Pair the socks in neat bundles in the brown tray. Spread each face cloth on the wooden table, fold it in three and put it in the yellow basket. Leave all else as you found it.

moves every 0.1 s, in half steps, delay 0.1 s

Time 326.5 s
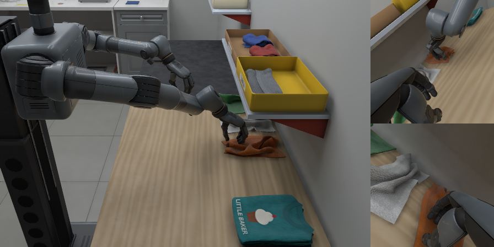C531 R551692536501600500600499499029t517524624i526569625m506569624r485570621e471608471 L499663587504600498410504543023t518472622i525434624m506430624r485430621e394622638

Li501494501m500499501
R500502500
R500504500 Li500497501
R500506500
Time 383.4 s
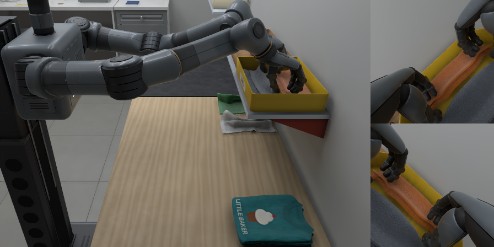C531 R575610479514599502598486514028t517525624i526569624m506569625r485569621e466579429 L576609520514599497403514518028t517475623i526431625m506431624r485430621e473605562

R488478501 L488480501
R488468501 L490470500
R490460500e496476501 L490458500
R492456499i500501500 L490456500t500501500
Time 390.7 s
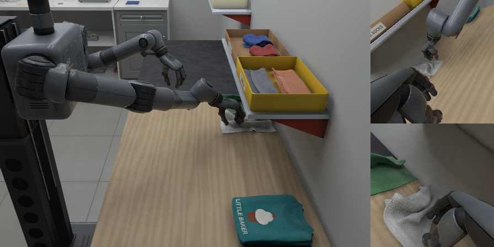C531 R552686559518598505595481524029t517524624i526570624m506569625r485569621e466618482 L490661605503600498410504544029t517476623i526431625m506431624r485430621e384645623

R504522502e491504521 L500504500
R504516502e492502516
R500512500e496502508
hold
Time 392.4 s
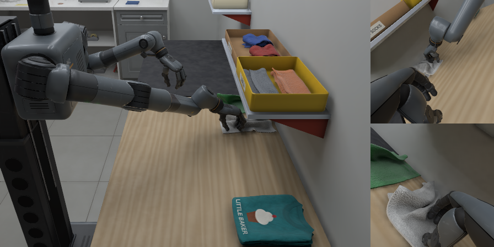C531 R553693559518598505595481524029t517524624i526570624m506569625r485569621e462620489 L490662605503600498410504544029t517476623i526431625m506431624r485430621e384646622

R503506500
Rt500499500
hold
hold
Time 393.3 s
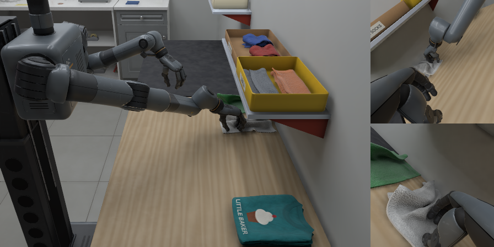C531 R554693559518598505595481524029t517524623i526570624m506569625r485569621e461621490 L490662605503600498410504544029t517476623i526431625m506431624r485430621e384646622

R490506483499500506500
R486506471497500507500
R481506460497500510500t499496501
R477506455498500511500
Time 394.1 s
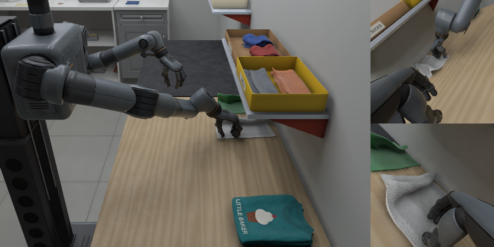C531 R546694546508600502597492525028t518525623i526570624m506569625r485569621e470616466 L490662605503600498410504544029t517476623i526431625m506431624r485430621e384646622

R471508447
R470506445498500504500
R469506441499500506500
R468508439
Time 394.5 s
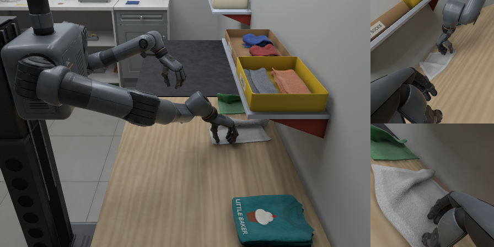C531 R539694535505600501597495525030t517524624i526570624m506569625r485569621e471614452 L490662605503600498410504544029t517476623i526431625m506431624r485430621e384646622

R465506439498500504500
R465506439t498496500
R465506439500500503500
R465506439
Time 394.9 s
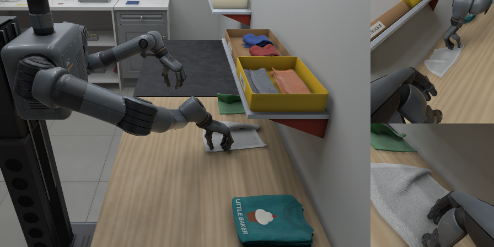C531 R533694522503600501597497525030t517523624i526570624m506569625r485569621e468613438 L490662605503600498410504544029t517476623i526431625m506431624r485430621e384646622

R467506437
R467506440t499497501
R467506440m500501500
R467506440
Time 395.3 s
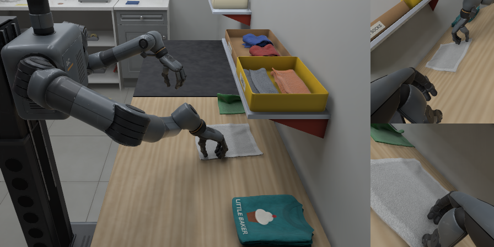C531 R526694510502600501597498525030t516523624i526570624m506569624r485569621e463612426 L490662605503600498410504544029t517476623i526431625m506431624r485430621e384646622

R467506440t499497500
R467506440
R468506442t499497500
R468506442
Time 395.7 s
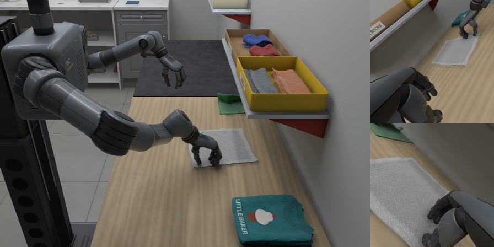C531 R519694498502600501597498525030t516523623i526570624m506570624r485569621e456610415 L490662605503600498410504544029t517476623i526431625m506431624r485430621e384646622

R469506444
R473506453t500498501
R481506464
R490506480
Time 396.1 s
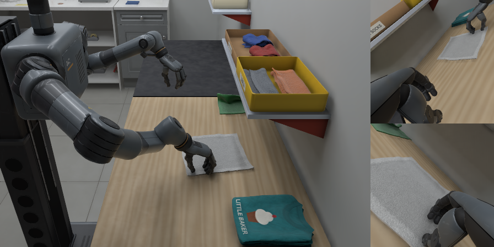C531 R513694488502600501597498525030t517524624i526570624m506570624r485569621e450608407 L490662605503600498410504544029t517476623i526431625m506431624r485430621e384646622

hold
hold
R498506497
R491504494498502501500t499496500
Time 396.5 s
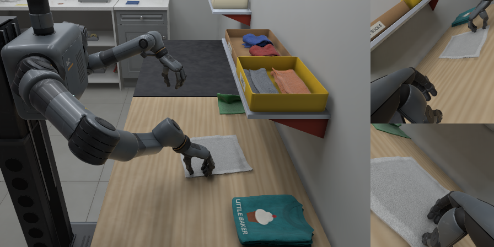C531 R513694487502600501597498525029t517525624i526570624m506570624r485569621e450608407 L490662605503600498410504544029t517476623i526431625m506431624r485430621e384646622

R483504490m500500501
R473504487500504500500t499496500
R465504483500506500500
R463504483500508500500m500499500
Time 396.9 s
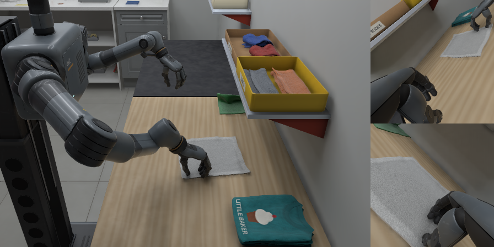C531 R508694485502600500598498522030t517523624i526570624m506570625r485569621e447608404 L490662605503600498410504544029t517476623i526431625m506431624r485430621e384646622

R463504483500508500500
R463504483500508500500
R463504483498506501500
R461504484500506503500
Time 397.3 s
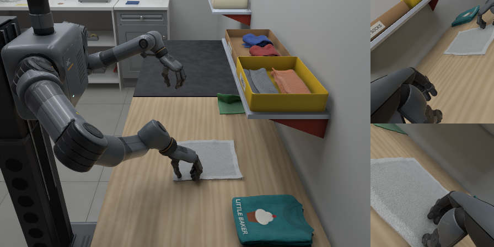C531 R501694482502600500599498517030t516523624i526570624m506569625r485569621e443608402 L490662605503600498410504544029t517476623i526431625m506431624r485430621e384646622

R463504483501508502500t500498500
R461504481500508500500
R463504483498506501500m500500499
R468504486498504501500
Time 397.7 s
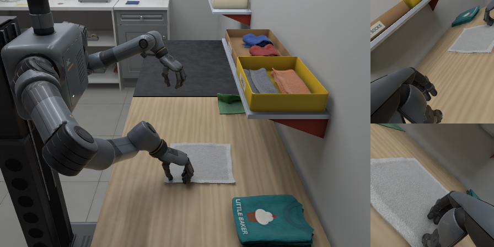C531 R492694478501600500599499512030t517523623i526570624m506569625r485569621e437608398 L490662605503600498410504544029t517476623i526431625m506431624r485430621e384646622

R477504489500504500500m500501500
Rt500499500r500499500
Rt500506499i500497500m500498500r500495500
Rt501512498i500494499m500496499
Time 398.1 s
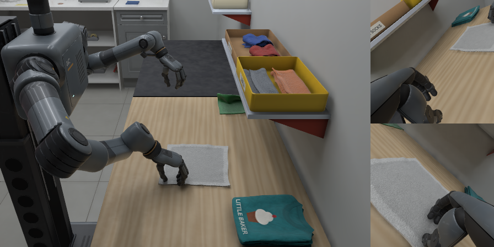C531 R490694477501600500599499510029t517524623i526570624m506570624r486568621e436608397 L490662605503600498410504544029t517476623i526431625m506431624r485430621e384646622

Rt501514497i499493498m500496499
Rt501510498m500496499r500498500
Rt500503500i500497500r500498500
Rt500498501i500500501m500499500r500497500 L499500498
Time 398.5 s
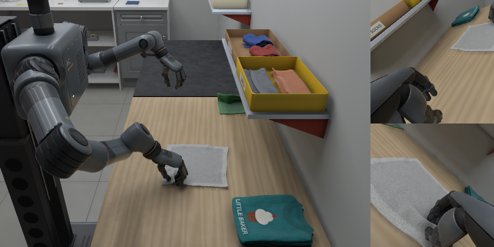C531 R490694476501600500599499510011t518537621i525563623m506565623r486564621e436608397 L490662605503600498410504544029t517476623i526431625m506431624r485430621e384646622

R499496498t500496502m500500501 L497502490500498500500
R499490498m500499501r500497500 L498506477
R500480500t499496501 L497510462500496500500
R498474501502502499500r500498500 L494512448500494500500
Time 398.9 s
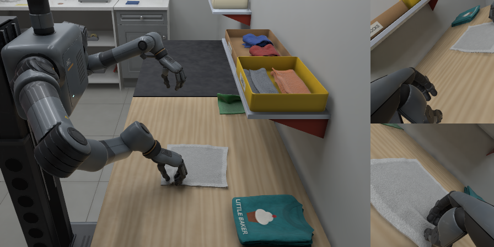C531 R489693476501600500599499510015t518533623i525564624m506564624r486561621e435608396 L490663602503600498410503543029t517476623i526431625m506431624r485430621e384646622

R498478501500502497500t499495501i500502501m500502501r500504500 L493514436500492500500
R497484500t500492501i501506501m500506501r499510500 L492516431500492500500
R496488501 L495518435500494500500
Rm500504500 L497512462
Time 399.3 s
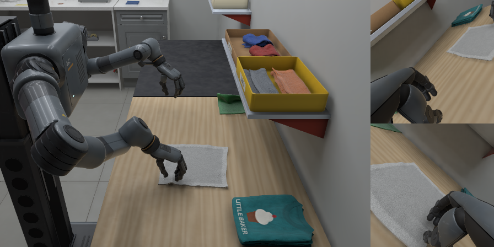C531 R489688476502600500600498509026t517526624i525568625m506568625r486568621e434605395 L488667586503600499407503538029t517476623i526431625m506431624r485430621e383649619

L499504488
hold
hold
R497500500 L500504483500498500500
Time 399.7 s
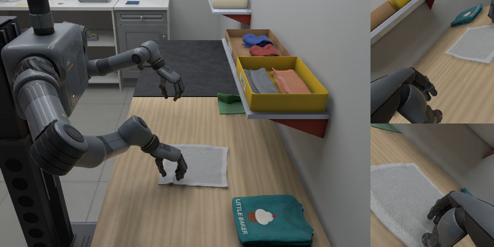C531 R489688477502600500600498509029t517524624i526570625m506570625r485570621e434605395 L488668585503600499407503537029t517476623i526431625m506431624r485430621e383650618

R496498501500502500500 L499510461500496500500
R493498500 L497518438500494500500
R491498501500504497500 L496522424499494498500
R490498503500504497500 L497524421500494497500
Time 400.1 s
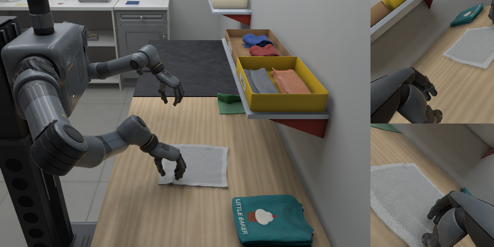C531 R488688477503600500600497507029t517524624i526570625m506570625r485570621e434606395 L488671573503600499406503534029t517476623i526431625m506431624r485430621e385653615

R490498503 L497524421500494497500
R490500503500502500500 L499524424500494500500
R491500501502504499500 L499524424500494500500
R492500503502504499500 L499524427500494500500
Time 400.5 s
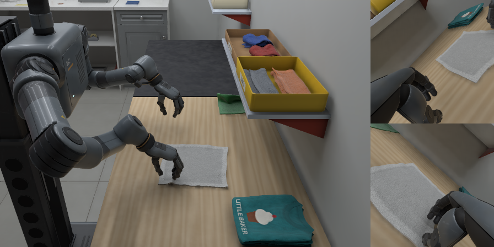C531 R486688477504600500600496506029t517524624i526570625m506570625r485570621e433606395 L487676559504600499405504530029t517476623i526431625m506431624r485430621e388657610

R492500503499504498500 L498522430499494498500
R490500503 L499520427499494498500
R490500503500502500500 L498522422498494501500
R491500501500504500500 L499520424498494501500
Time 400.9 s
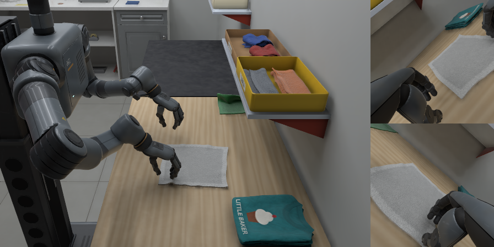C531 R484688478505600500600495503030t517524624i526570625m506570625r485570621e433608395 L487680543505600499403505525029t517476623i526431625m506431624r485430621e393662602

R492500503 L502520427500494500500
R492500503500502500500 L501520437500496500500
R492502503500502500500 L499520451500496500500
R494504502 L499522471
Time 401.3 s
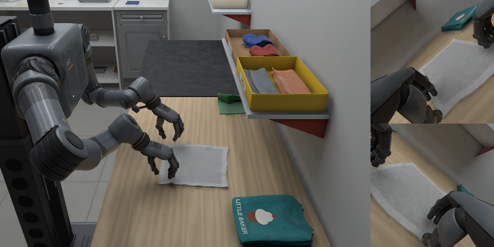C531 R482688478505600500600495501030t517524624i526570625m506570625r485570621e433609396 L487685527504600500402504521029t517476623i526431625m506431624r485430621e398667590

R498506501 L499520488
R500514500 L500520497
R500520500 L500522500
R500520500 L500516500
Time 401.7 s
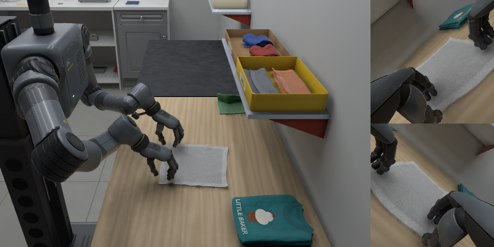C531 R482690478505600500600495501030t517524624i526570625m506570625r485570621e433610396 L487689526504600499402504520029t517476623i526431625m506431624r485430621e398667589

R500514500 L498512501
R500508500
hold
hold
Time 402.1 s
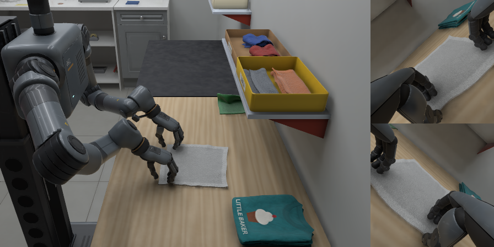C531 R482693478505600500600495501030t517524624i526570625m506570625r485570621e433612396 L487691526504600499402504520029t517476623i526431625m506431624r485430621e397667590

hold
R500500500 L500502500
R500504500 L500504500
R500506500 L500506500
R500506500 L500506500
R500506500 L500506500
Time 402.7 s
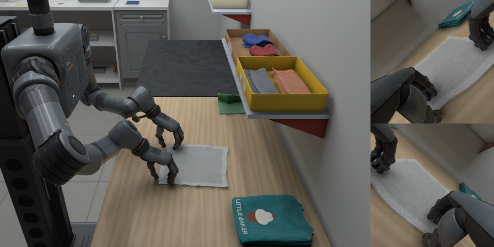C531 R482693478505600500600495501030t517524624i526570625m506570625r485570621e433613397 L487692526504600499402504520029t517476623i526431625m506431624r485430621e397667590

R500506500 L500506500
R500506500 L500506500
R500508500 L500508500i500499500m500499500
hold
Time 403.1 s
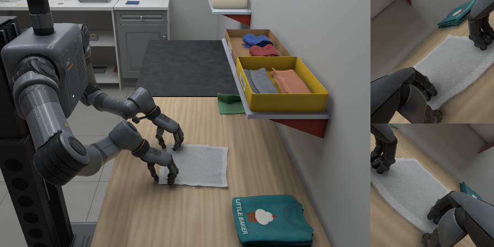C531 R482694478505600500600495501029t517524624i526570625m506570625r485570621e433613397 L487693526504600499402504520029t517476623i526431625m506431624r485430621e396667590

R500506500
Rt500504500i500498500m500499500r500495500 L503506500t500498500i500502500r500504500
R503506500t501511498i500494499m500497499r501494500 L504508499t501489498i499507499m500502500r501506500
R504506499t502521494i499488497m500494498 L504506499t502480495i499511497m500505499
